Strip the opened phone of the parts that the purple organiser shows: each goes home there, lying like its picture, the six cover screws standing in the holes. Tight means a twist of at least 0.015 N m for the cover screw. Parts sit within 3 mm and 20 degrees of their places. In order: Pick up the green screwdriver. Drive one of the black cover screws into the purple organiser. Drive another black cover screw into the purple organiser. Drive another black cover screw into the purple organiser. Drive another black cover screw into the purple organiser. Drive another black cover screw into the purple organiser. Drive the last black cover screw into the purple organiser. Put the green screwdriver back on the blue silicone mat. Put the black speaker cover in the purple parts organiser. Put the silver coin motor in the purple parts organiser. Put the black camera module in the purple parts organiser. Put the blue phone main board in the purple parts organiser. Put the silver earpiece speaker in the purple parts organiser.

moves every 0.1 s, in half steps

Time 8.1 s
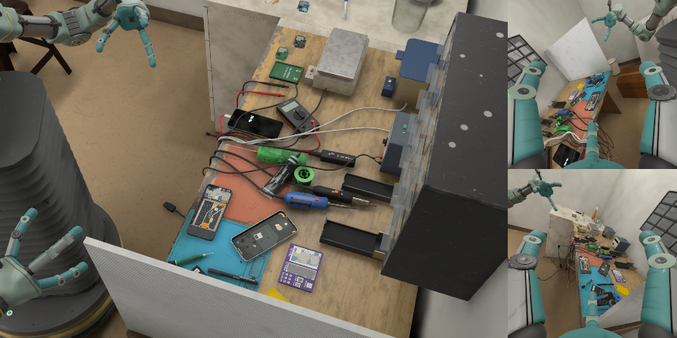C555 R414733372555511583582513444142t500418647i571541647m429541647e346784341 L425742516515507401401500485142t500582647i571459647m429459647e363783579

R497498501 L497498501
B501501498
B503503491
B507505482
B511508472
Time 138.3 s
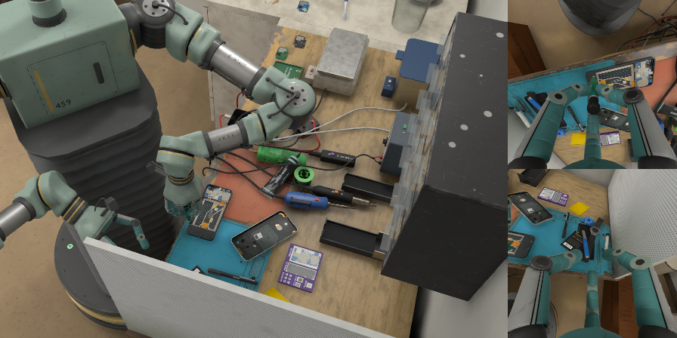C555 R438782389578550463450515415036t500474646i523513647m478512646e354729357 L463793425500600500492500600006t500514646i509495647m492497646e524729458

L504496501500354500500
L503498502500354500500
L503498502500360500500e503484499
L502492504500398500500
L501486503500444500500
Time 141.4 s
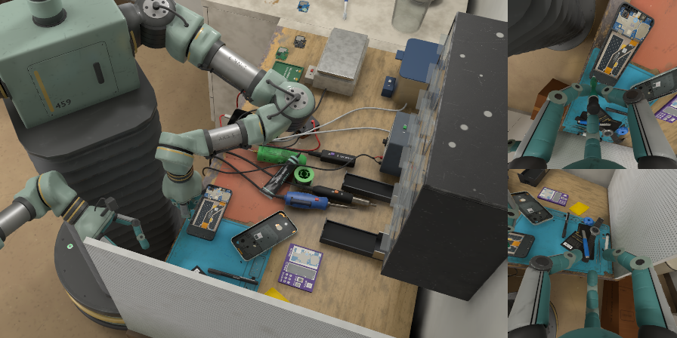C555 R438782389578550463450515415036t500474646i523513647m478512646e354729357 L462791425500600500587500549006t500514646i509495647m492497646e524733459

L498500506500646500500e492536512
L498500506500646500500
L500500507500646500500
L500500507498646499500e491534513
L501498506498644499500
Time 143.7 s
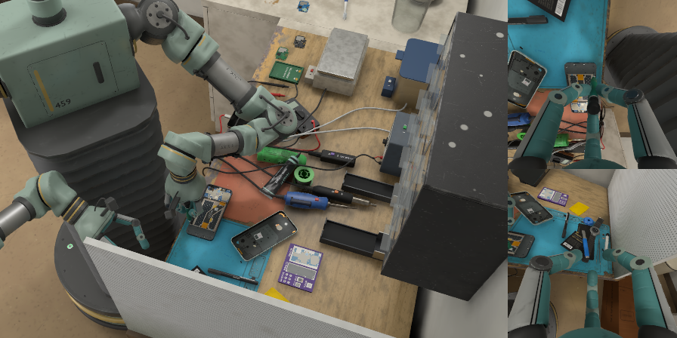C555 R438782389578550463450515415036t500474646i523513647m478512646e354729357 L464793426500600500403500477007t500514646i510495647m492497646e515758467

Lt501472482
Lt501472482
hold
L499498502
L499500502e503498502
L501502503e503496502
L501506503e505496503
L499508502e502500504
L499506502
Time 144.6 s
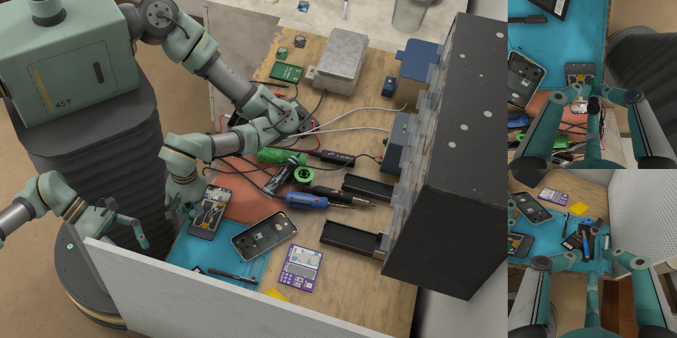C555 R438782389578550463450515415036t500474646i523513647m478512646e354729357 L464794426500600500403500477006t500514646i510495647m492497646e516757468

Lt501471481i477523478m517516485
Lt501469479i474524474m521518482
Lt501467477i471525470m524520478
Lt501466475i469526468m525520476
L499504502500494500500t501466476
L499504504500458500500t501466476
L498504506500412500500
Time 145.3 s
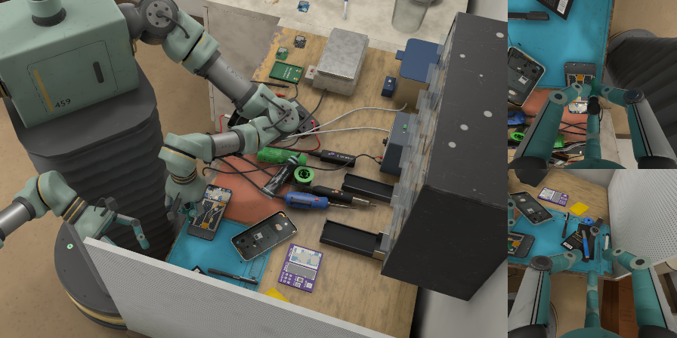C555 R438782389578550463450515415036t500474646i523513647m478512646e354729357 L464794426500600500404500472006t500514646i509495647m492497645e516756468

L497504508500374500500e514476497
L496504507500358500500t501466476m525520477e514472493
L494504506500352500500t501466476e513474492
L494504506500352500500t501466476e512470489
L493504503500352500500t501466476e509474489
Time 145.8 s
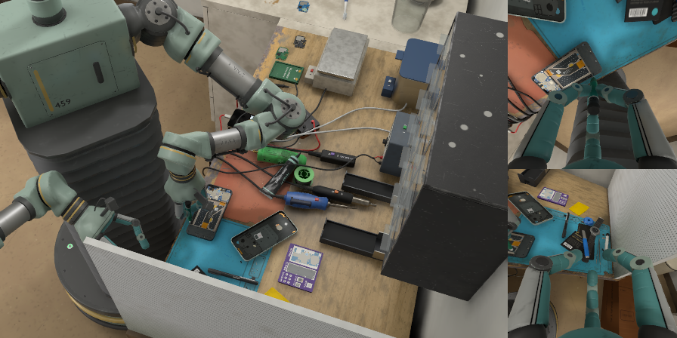C555 R438782389578550463450515415036t500474646i523513647m478512646e354729357 L464794427500600499479499402006t500514646i509495647m492497646e520749466

L493504503500352500500t501466476
L493504500502352501500t501466476
L493504500502352501500t501466476e506478487
L494504498502352501500t501466476
L496504499500352500500t501466476
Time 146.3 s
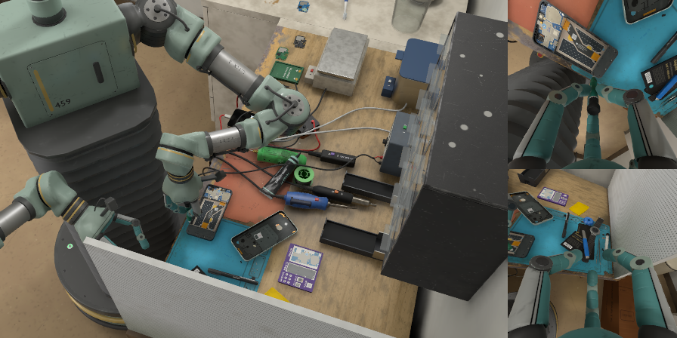C555 R438782389578550463450515415036t500474646i523513647m478512646e354729357 L462794427500600500576500435006t500514646i509495647m492497646e522743463

L497504498500352500500t501466476e505480489
L498504496500352500500t501466476
L498504496502354501500t501466476
L499504497502354501500t501466476e504482493
L501504498500352500500t501466476
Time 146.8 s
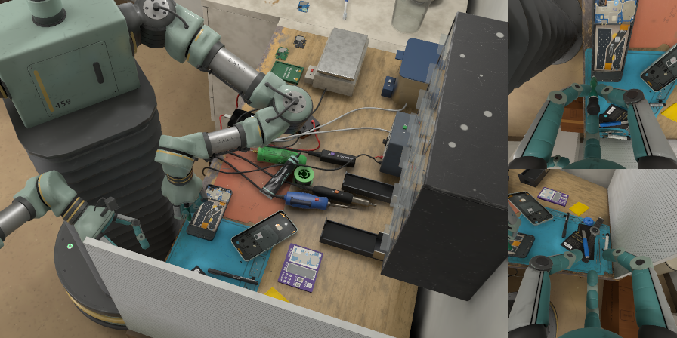C555 R438782389578550463450515415036t500474646i523513647m478512646e354729357 L462794426500600500597500524006t500514646i509495647m492497646e523737460

L504504498500352500500t501466476
L504504498500352500500t501466476e506484499
L503504499499352502500t501466476m524520478
L504506501499352502500t501466476
L505504503500352500500t501466476
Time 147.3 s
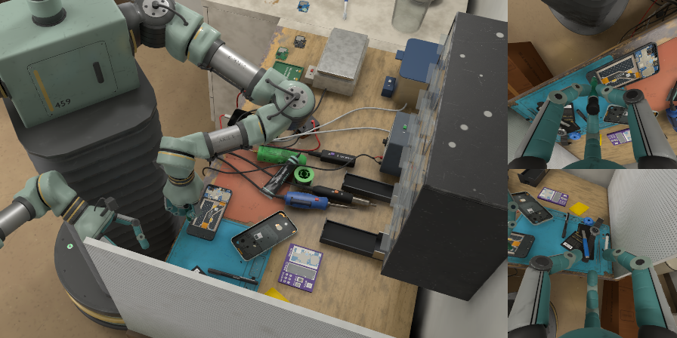C555 R438782389578550463450515415036t500474646i523513647m478512646e354729357 L463794425500600500515500599006t500514646i509495647m492497646e524732459

L505504503500352500500t501466476e504486501
L504504505500352500500t501466476
L504506505500352500500t501466476
L504504505500358500500t501466476e505490503
L502500504500396500500t501466476
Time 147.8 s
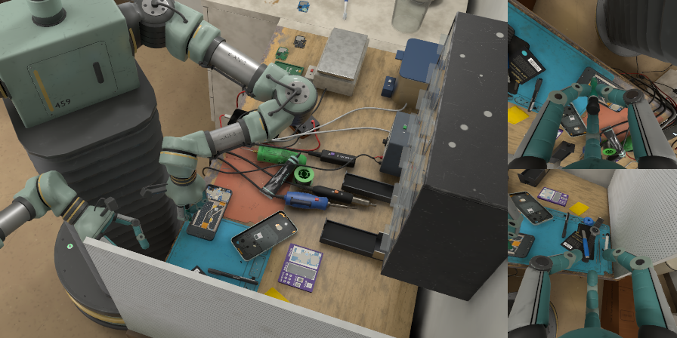C555 R438782389578550463450515415036t500474646i523513647m478512646e354729357 L464794425500600500421500562006t500514646i509495647m492497646e525727459

L501494506500442500500t501466476
L499492504t501466476
Lt501467477i472526471m522519480
Lt501472482i478523479m515516487
Lt501473483i479522480m514515488
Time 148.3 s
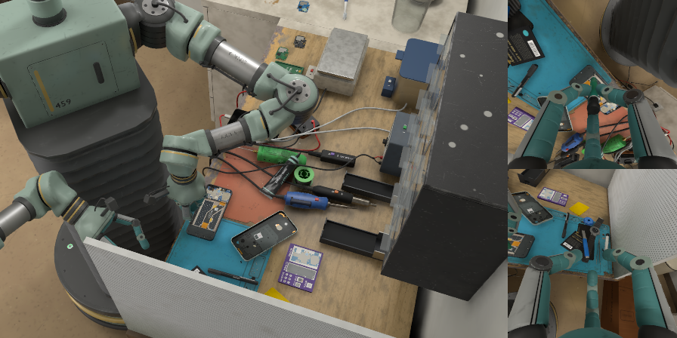C555 R438782389578550463450515415036t500474646i523513647m478512646e354729357 L464793426500600500413500549006t500514646i510495647m492497646e525726459

Lt501473483
L500498500500504500500t501473483
L498496499500542500500t501472482
L497494498500588500500t501472482
L496494499498626499500t501472482
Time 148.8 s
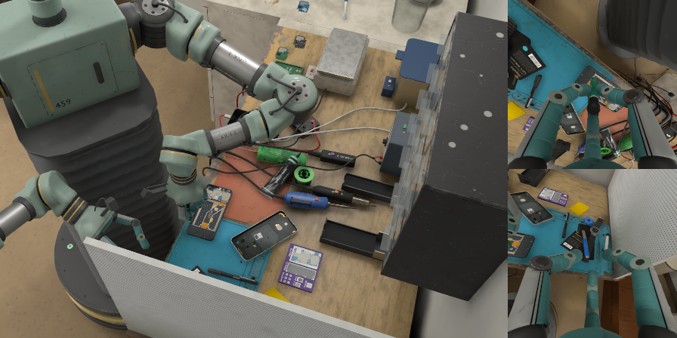C555 R438782389578550463450515415036t500474646i523513647m478512646e354729357 L464793425500600500430500572007t500514646i510495647m492497646e525726459

L493496500500642500500t501470480i475523476m519517484e494524501
L493496500500646500500t501467477i472525472m522519480
L493498500500646500500t501466475i469526468m525520477
L494498501500646500500t501466476e493526503
L493498503500646500500t501466475
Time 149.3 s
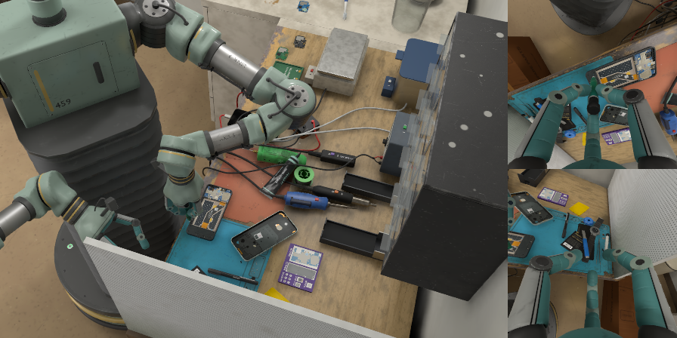C555 R438782389578550463450515415036t500474646i523513647m478512646e354729357 L463793425500600500528500596006t500514646i509495647m492497646e524731459

L494496506500646500500t501466475
L494498506500646500500t501466475e494530506
L496498507498646499500t501466475e493530507
L496498507500646500500t501466475e492534509
L498496506500646500500t501466475e493530510
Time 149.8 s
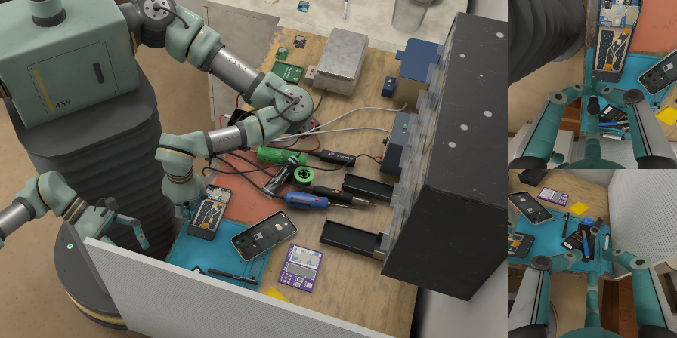C555 R438782389578550463450515415036t500474646i523513647m478512646e354729357 L462793426500600500595500531006t500514646i509495647m492497646e523737460

L498498506500646500500t501466475
L500500507500646500500t501466475
L500498507498646499500t501466475e491532513
L501496506498646499500t501466475
L501498506500646500500t501466475
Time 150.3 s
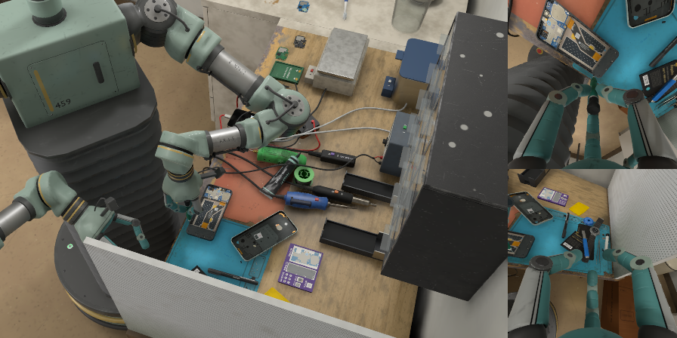C555 R438782389578550463450515415036t500474646i523513647m478512646e354729357 L463792427500600500566500425006t500514646i509495647m492497646e522743463

L504498505500646500500t501466475e490534515
L505498503500646500500t501466475
L503498502500646500500t501466475e486540515
L504498501500646500500t501466475
L503498499500646500500t501466475e482540512
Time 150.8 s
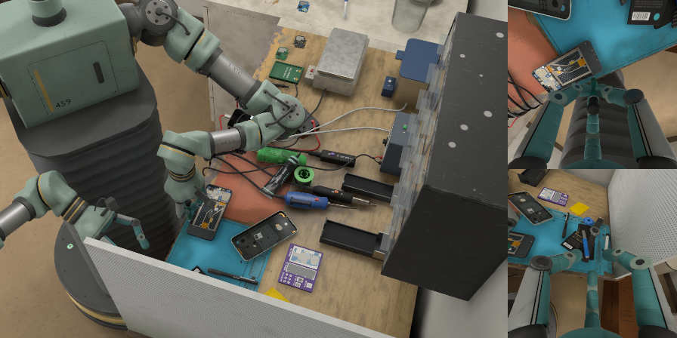C555 R438782389578550463450515415036t500474646i523513647m478512646e354729357 L464793427500600500465500406006t500514646i509495647m492497646e519750466

L504498501500644500500t501466475
L503498499498644499500t501466475
L502498497498640499500t501466475e478538507
L499498497498604499500t501466475
L498502499500558500500t501466475
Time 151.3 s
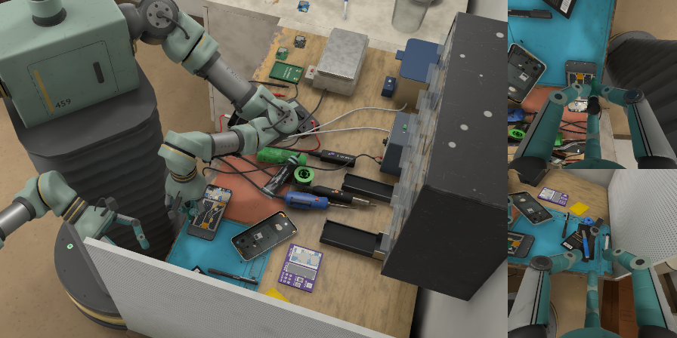C555 R438782389578550463450515415036t500474646i523513647m478512646e354729357 L464793426500600500405500469006t500514646i509495647m492497646e515757468

Lt501466475
Lt501470480i475524475m520517483
Lt501473484i479522481m515515488
Lt501473484
Lt501473484
Lt501470480i479522480
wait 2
L499498502t501471481e504494498
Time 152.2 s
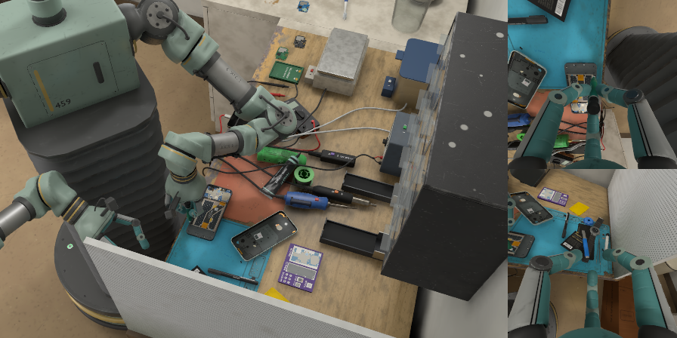C555 R438782389578550463450515415036t500474646i523513647m478512646e354729357 L464793426500600500403500477007t500514646i510495647m492497646e515758468

L499500502t501472482e506492499
L499504502t501472481e504494501
L498506503500494500500t501471481e502498504
L499506504500456500500
L498504506500410500500t501470480i475524476m519517484
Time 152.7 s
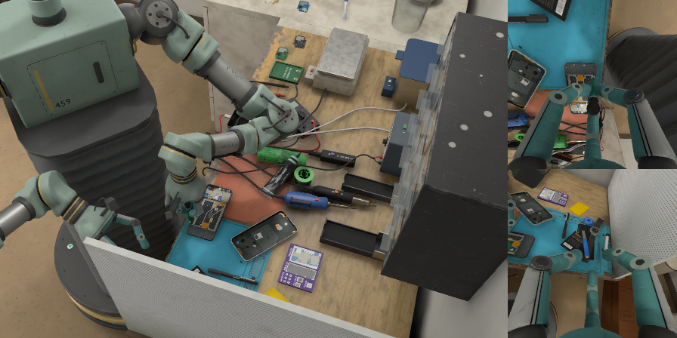C555 R438782389578550463450515415036t500474646i523513647m478512646e354729357 L464794426500600500404500472006t500514646i510495647m492497646e516756468

L498504506500374500500t501468478i472525472m523519480
L496504507500358500500t501466475i469526468m526520476e514474493
L494504506500354500500t501466475e513476492
L494504506502352501500t501466476m525520477e510476492
L493504503502352501500t501466476e511474490
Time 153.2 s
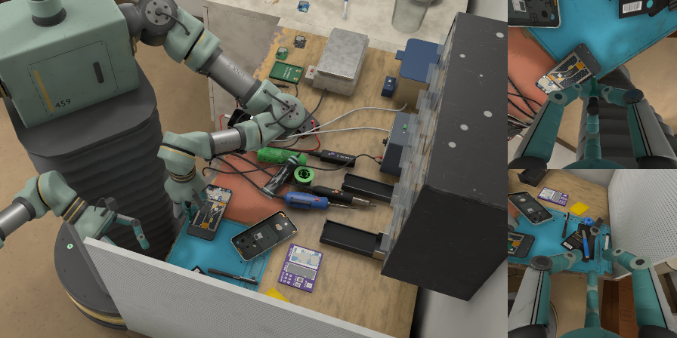C555 R438782389578550463450515415036t500474646i523513647m478512646e354729357 L464794427500600500469500405006t500514646i510495647m492497646e520749466

L493504503502352501500
L494504501500352500500
L494504501500352500500e508476488
L496504499500352500500
L494504498500352500500
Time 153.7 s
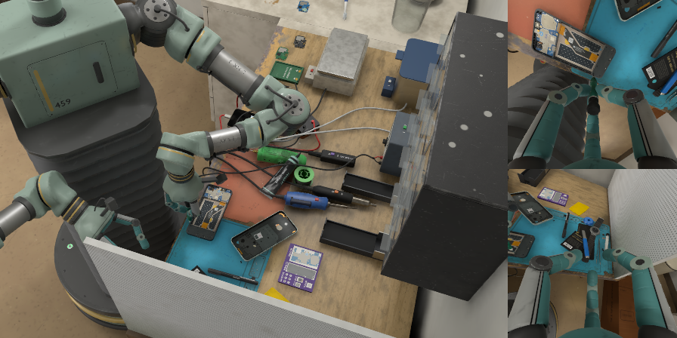C555 R438782389578550463450515415036t500474646i523513647m478512646e354729357 L463794427500600500569500427006t500514646i509495647m492497646e522743463

L497504498500354500500e503480488
L497504498500354500500
L499504497502352501500
L499504497501352503500e502482494
L499504497499352502500
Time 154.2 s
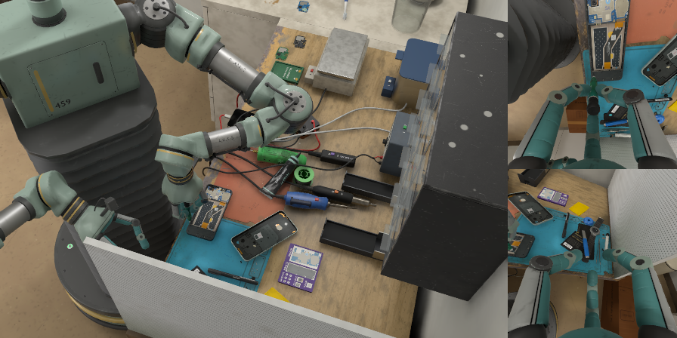C555 R438782389578550463450515415036t500474646i523513647m478512646e354729357 L462794426500600500597500525006t500514646i509495647m492497646e523736460

L501504498500352500500
L503504499500352500500e503482495
L503504499500352500500
L504504501500352500500e504488501
L504504501500352500500
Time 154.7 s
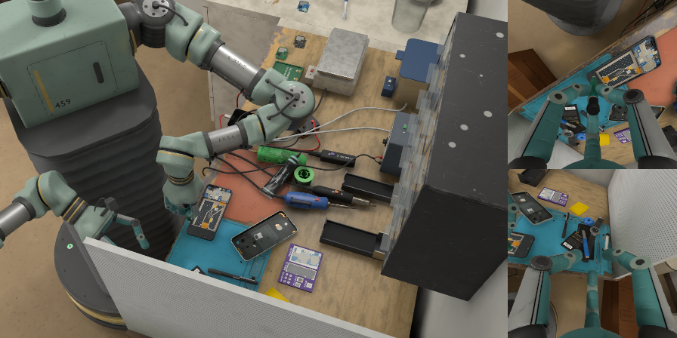C555 R438782389578550463450515415036t500474646i523513647m478512646e354729357 L463794425500600500525500597006t500514646i509495647m492497646e524731459

L505504503500352500500
L504504505500352500500e504486501
L504504505500352500500
L503504507499358502500
L502498504500396500500
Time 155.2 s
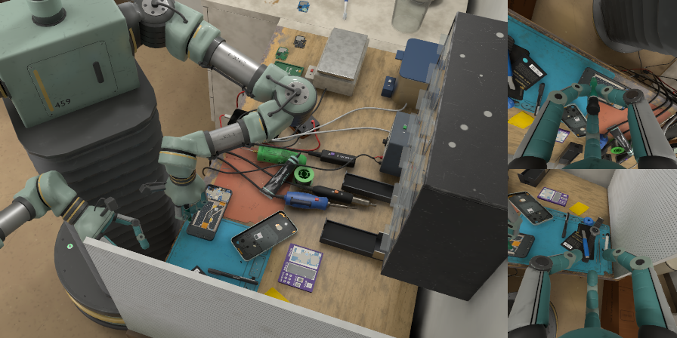C555 R438782389578550463450515415036t500474646i523513647m478512646e354729357 L464794425500600500427500569006t500514646i509495647m492497646e525727458

L501492506500442500500
hold
Lt501470480i474524475m519518483
Lt501474484i479522480m514515488
Lt501474484
Lt501474484
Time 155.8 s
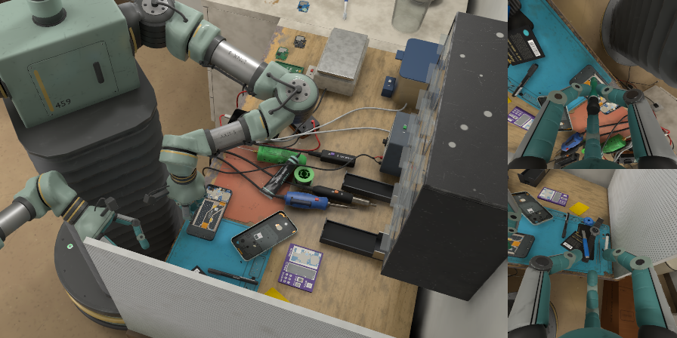C555 R438782389578550463450515415036t500474646i523513647m478512646e354729357 L464793426500600500413500548007t500514646i510495647m492497646e525725458

L497496501500504500500t501472482m515515488
L497494501500542500500t501471482e499510502
L496494499500588500500t501472482
L496494499500628500500
L494496498500642500500t501471481i477523478m517516486e496524502
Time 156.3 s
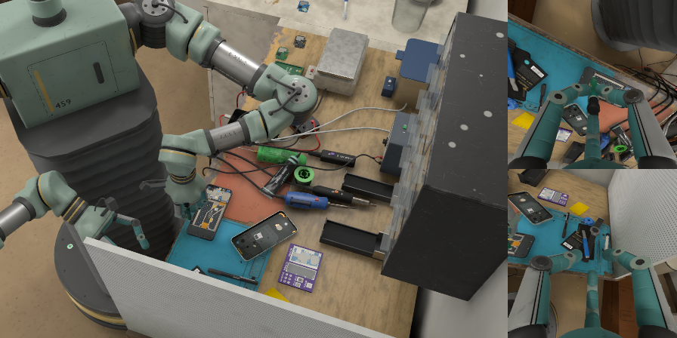C555 R438782389578550463450515415036t500474646i523513647m478512646e354729357 L464792425500600500447500584007t500514646i510495647m492497646e525727458

L493496500500646500500t501468478i474524474m521518482
L493498500500646500500t501466476i471525470m524520478
L494498501500646500500t501466476i469526468m526520476e495526504
L493498503500646500500t501466476
L495498504500646500500t501466476
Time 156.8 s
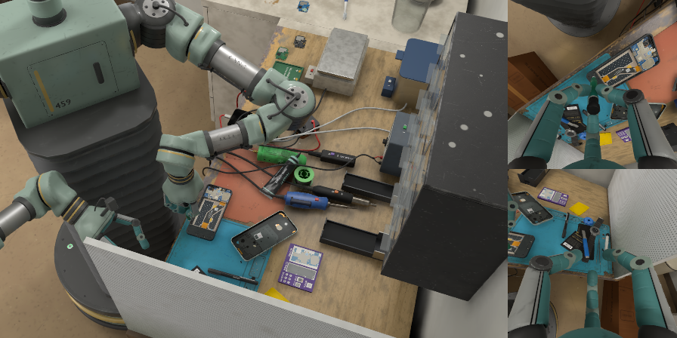C555 R438782389578550463450515415036t500474646i523513647m478512646e354729357 L463793425500600500548500588006t500514646i509495647m492497646e524732459

L495498504500646500500e493530507
L497498505500646500500
L497498508500646500500
L497498508498646499500e495530511
L498496506498646499500e493532510
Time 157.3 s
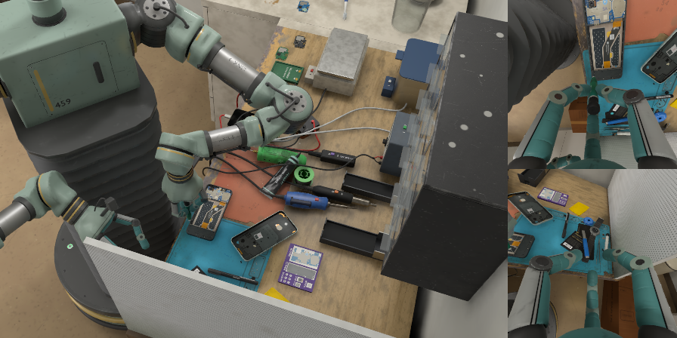C555 R438782389578550463450515415036t500474646i523513647m478512646e354729357 L462792426500600500600500500006t500514646i509495647m492497646e523737461

L500498507500646500500
L501496506500646500500e491532513
L503498507500646500500
L501498506500646500500
L502498504500646500500e489538514
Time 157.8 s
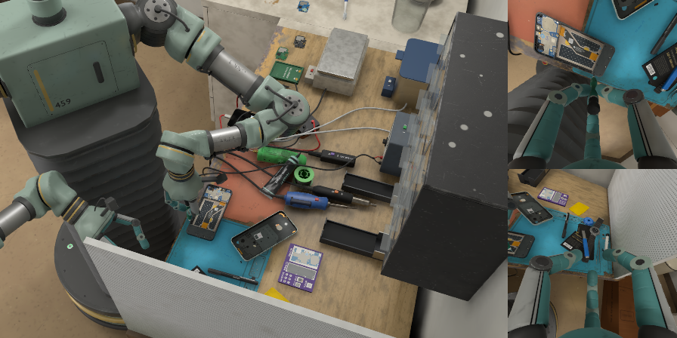C555 R438782389578550463450515415036t500474646i523513647m478512646e354729357 L463792427500600500548500412006t500514646i509495647m492497646e521744464

L503498502500646500500
L504498501500646500500
L504498501498644499500e487536513
L504498501498644499500
L503498499500646500500e481540511
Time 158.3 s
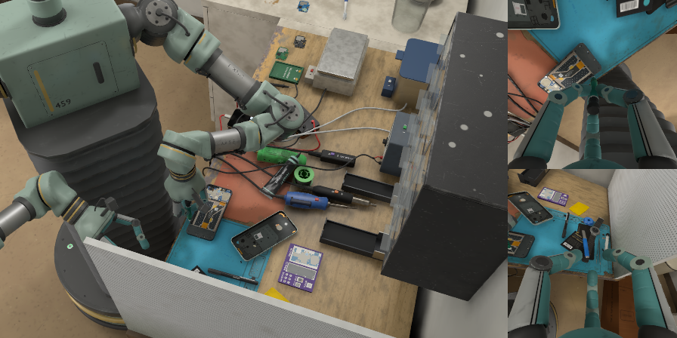C555 R438782389578550463450515415036t500474646i523513647m478512646e354729357 L464793427500600500447500415006t500514646i509495647m492497646e519751466

L501496498500646500500
L502498497500642500500
L499500497500602500500
L500502500500556500500
hold
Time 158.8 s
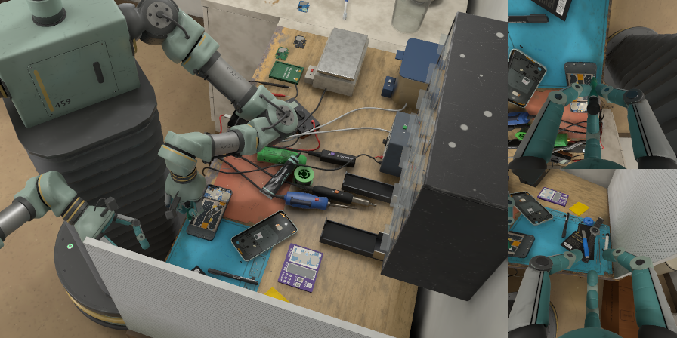C555 R438782389578550463450515415036t500474646i523513647m478512646e354729357 L464793426500600500403500477006t500514646i509495647m492497646e515757468

L499500502t501470480i474524475m520517483
L499498502498500499500t501474484i479522481m515515488
L499498502t501474483i479522480
Lt501473483
Lt501471481
hold
Lt501472482m516515487
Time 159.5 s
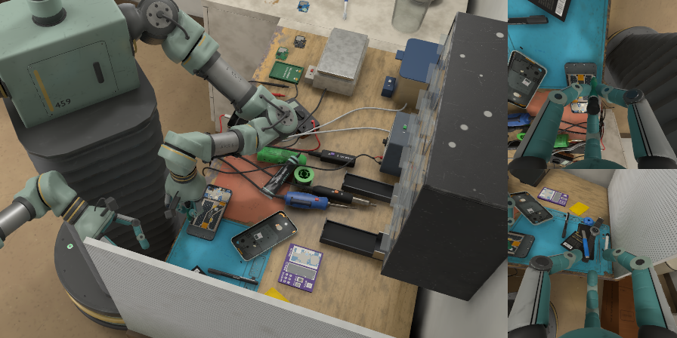C555 R438782389578550463450515415036t500474646i523513647m478512646e354729357 L464793426500600500403500477007t500514646i510495647m492497646e515758468

L499500502
Le502498501
L499504502
L499506502500494500500e503496502
L498506503500458500500e509490501
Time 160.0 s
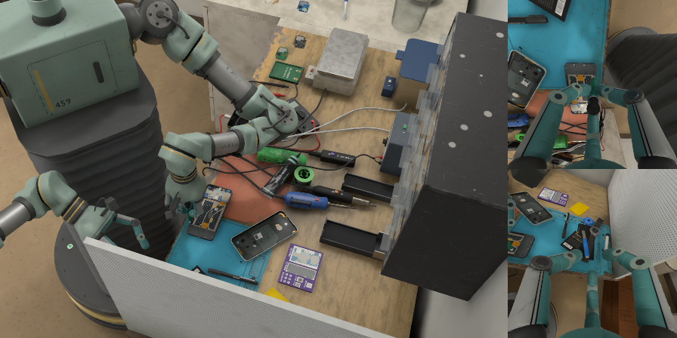C555 R438782389578550463450515415036t500474646i523513647m478512646e354729357 L464794426500600500403500476007t500514646i510495647m492497646e515757468

L498506506500412500500t501472481i477523478m518516485
L497504508500374500500t501469479i474524474m521518482
L496504507500358500500t501467477i470525470m524520478e516472494
L494504506502354501500t501466476i469526468m526520476e513474492
L494504506502352501500t501467476e510478492
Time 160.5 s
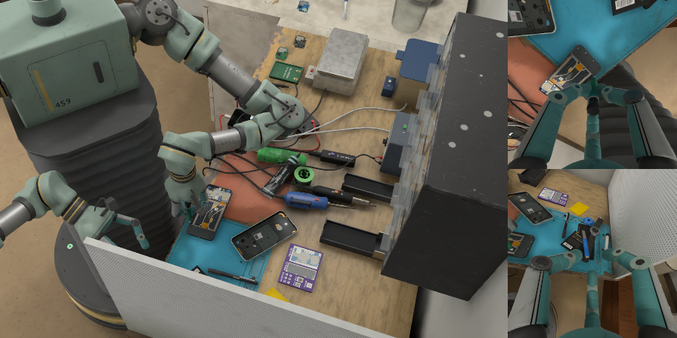C555 R438782389578550463450515415036t500474646i523513647m478512646e354729357 L464794427500600500459500409006t500514646i509495647m492497646e519751467

L493504503502352501500t501467476e511474490
L493504503500352500500
L493504500500352500500
L494504501500352500500e508476488
L494504498500352500500
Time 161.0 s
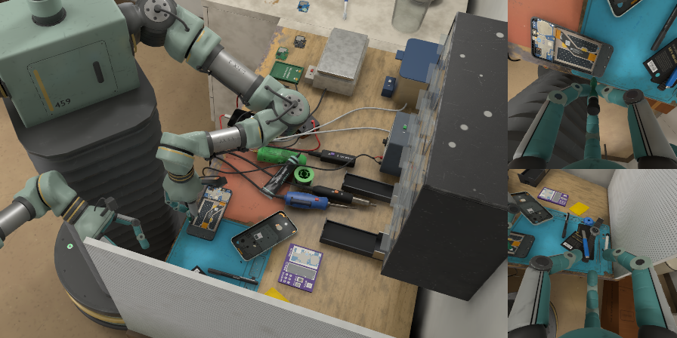C555 R438782389578550463450515415036t500474646i523513647m478512646e354729357 L463794427500600500560499420006t500514646i510495647m492497646e522744464

L494504498500352500500
L495504497502352501500e503480488
L497504498502352501500
L499504497500352500500
L499504497500354500500e504482493
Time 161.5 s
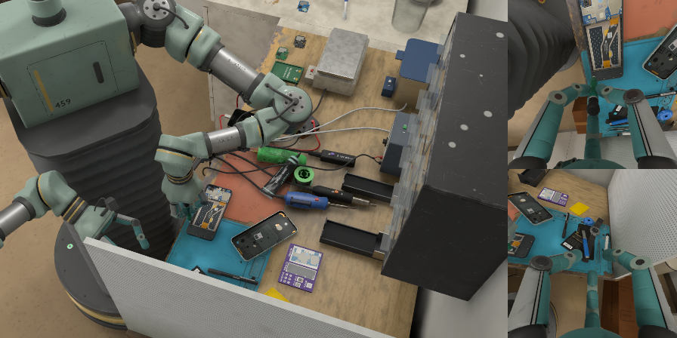C555 R438782389578550463450515415036t500474646i523513647m478512646e354729357 L462794426500600500600500504006t500514646i510495647m492497646e523738460

L501504498500354500500
L501504498499354502500
L503504499500352500500e504486498
L503504499500352500500
L504504501500352500500
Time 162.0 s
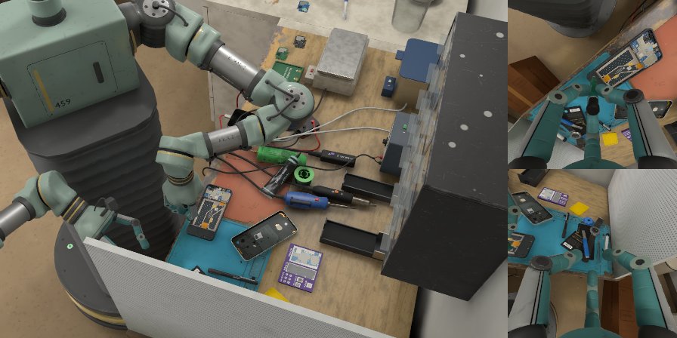C555 R438782389578550463450515415036t500474646i523513647m478512646e354729357 L463794425500600500535500594006t500514646i510495647m492497646e524733459

L504504501500352500500
L506504502500352500500e506484502
L505504503500352500500
L506504506500352500500
L503504507500358500500e507490504
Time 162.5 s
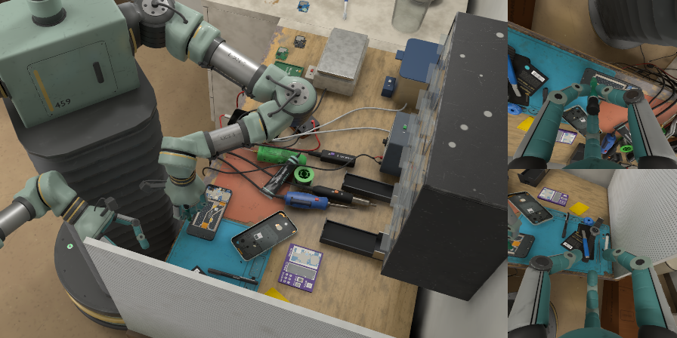C555 R438782389578550463450515415036t500474646i523513647m478512646e354729357 L464794425500600500435500576006t500514646i510495647m492497646e525728458

L503498507500396500500
L499494504500442500500
L499492504
Lt501468478i471525471m523519479
L499494502t501473483i477523478m516516486
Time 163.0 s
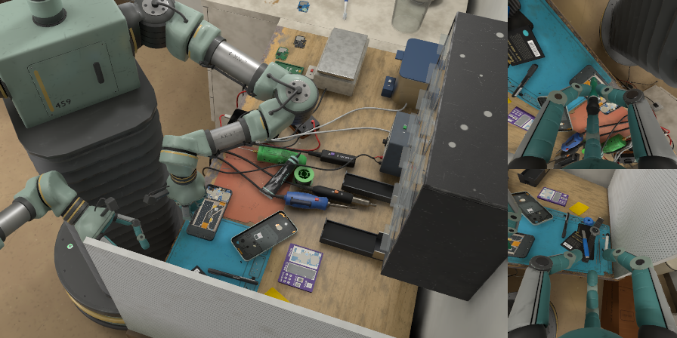C555 R438782389578550463450515415036t500474646i523513647m478512646e354729357 L464793426500600500413500549006t500514646i510495647m492497646e525726459

Lt501474484i479522480m515516487
Lt501474484
L499498502500504500500t501473483
L497496501500542500500t501472482
L496494499500588500500t501472482
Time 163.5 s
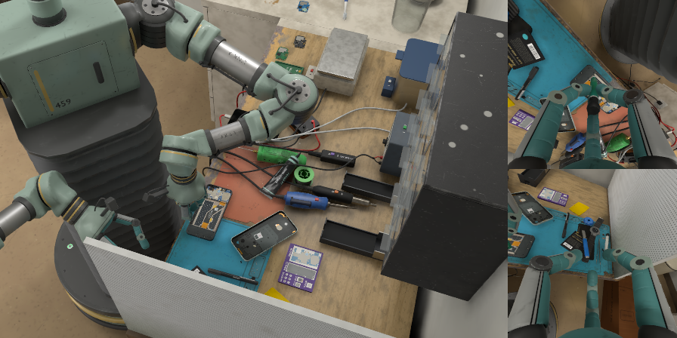C555 R438782389578550463450515415036t500474646i523513647m478512646e354729357 L464793426500600500419500558007t500514646i510495647m492497646e525726459

L494494498500626500500t501473483
L494496498500642500500t501470481i475524476m519517484e496524502
L493498500500646500500t501468478i472525472m523519480
L494498501500646500500t501466476i469526468m526520476
L493496503500646500500t501466476e495526504
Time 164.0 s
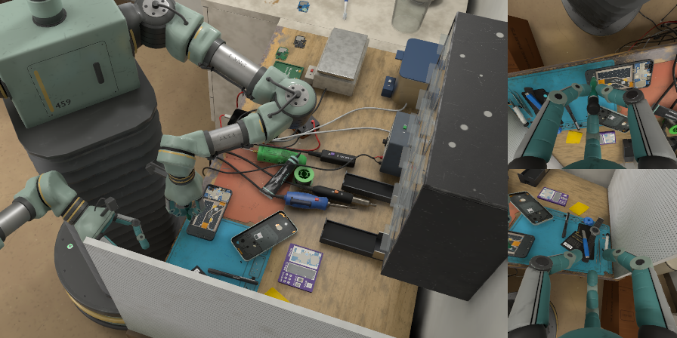C555 R438782389578550463450515415036t500474646i523513647m478512646e354729357 L463793425500600500507500600006t500514646i509495647m492497646e524730459

L493496503500646500500t501466476
L492498505500646500500t501466476
L494498506500646500500e493530507
L496498507500646500500e493532510
L497498508500646500500e492534512
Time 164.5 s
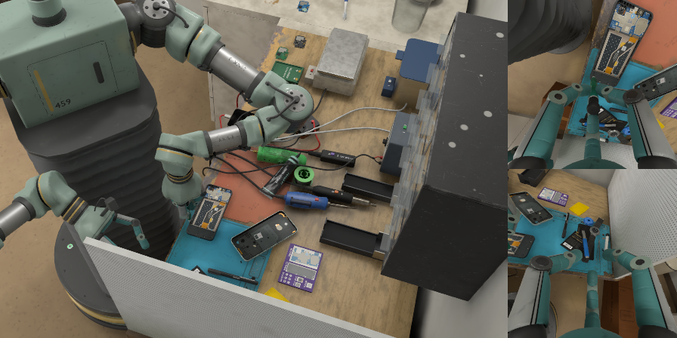C555 R438782389578550463450515415036t500474646i523513647m478512646e354729357 L462792426500600500586500551006t500514646i509495647m492497646e523735460

L497498508500646500500e495530511
L498498506500646500500e495530511
L500498507500646500500
L501498506500646500500
L503498507498646499500e493532515
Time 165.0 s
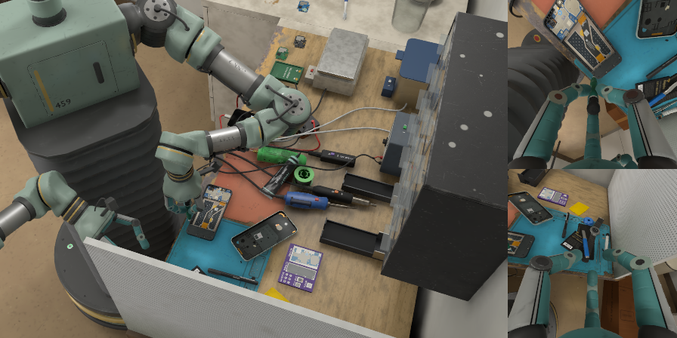C555 R438782389578550463450515415036t500474646i523513647m478512646e354729357 L463792427500600500580500440006t500514646i509495647m492497646e522741462

L504498505500646500500
L504498505500646500500e489538517
L503496502500646500500
L503496502500646500500e486538515
L504498501498646499500
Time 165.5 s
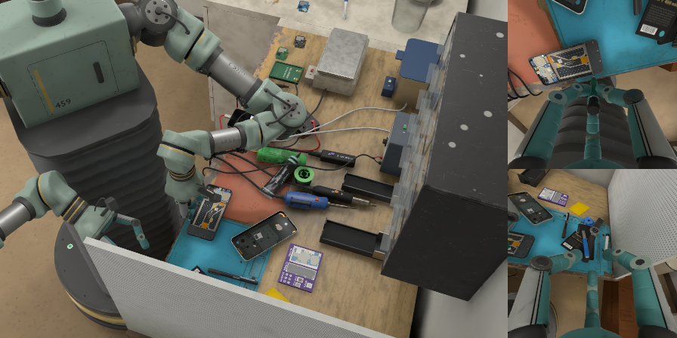C555 R438782389578550463450515415036t500474646i523513647m478512646e354729357 L464792427500600500486500401006t500514646i509495647m492497646e520748465

L504498501500644500500
L503498499500644500500e481540511
L501498498500646500500
L502498497500642500500
L499500497500604500500
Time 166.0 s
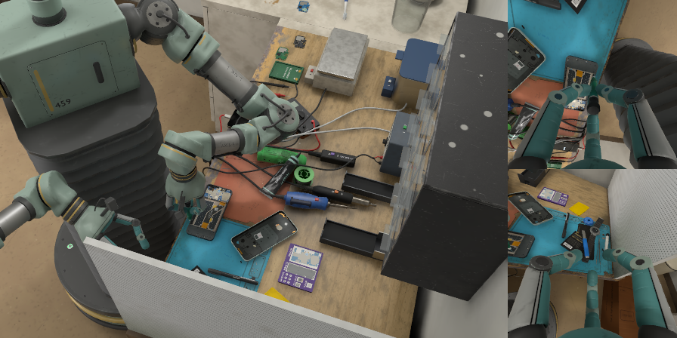C555 R438782389578550463450515415036t500474646i523513647m478512646e354729357 L464793427500600500411500454006t500514646i509495647m492497646e516756468

L500502500500556500500
hold
L499500502t501470481i474524475m520517483
Lt501474484i479522480m515515487
Lt501474484
Lt501473483
Lt501472482
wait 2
L499498502
L500500500e503496499
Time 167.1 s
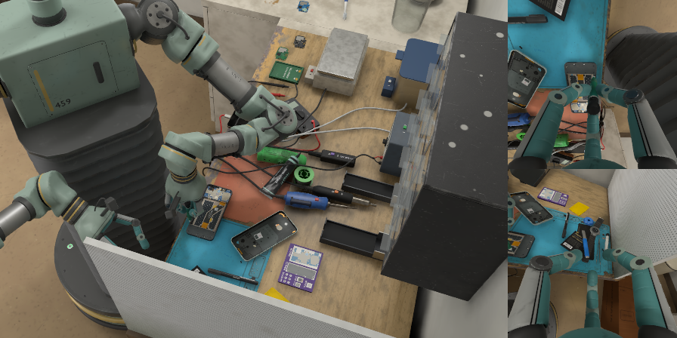C555 R438782389578550463450515415036t500474646i523513647m478512646e354729357 L464793426500600500403500477007t500514646i510495647m492497646e515758468

L500504500e504496501
L500508500498496499500e504496501
L498506503500458500500e507490500
L497504505500412500500t501472482i477523478m518516485
L497504505500372500500t501470480i474524474m521518482
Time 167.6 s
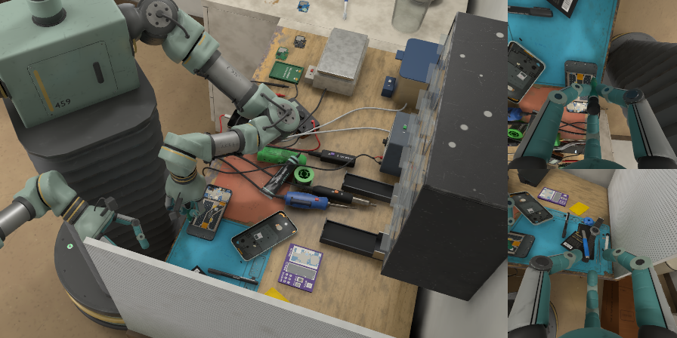C555 R438782389578550463450515415036t500474646i523513647m478512646e354729357 L464794426500600500409500459006t500514646i510495647m492497646e517755468

L496504507500356500500t501467477i470525470m525519478e515472495
L496504507500352500500t501466476i469526468m526520476e513474494
L494504506500352500500t501466476e512476493
L495504504500354500500t501466476e511474490
L493504503500354500500
